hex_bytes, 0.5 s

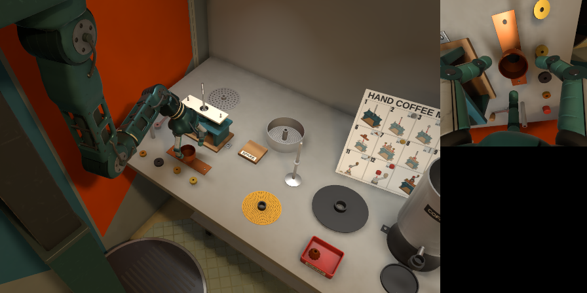R -136 941 835, 0 100 0, -98 0 -19, 78, tips 0 -48 153, 41 23 153, -41 23 152. Base. Camera 1774, -2 75 66, 100 2 0

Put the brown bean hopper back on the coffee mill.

8067FF89380080080079C80080D8007F17F580080F7F5800800800800
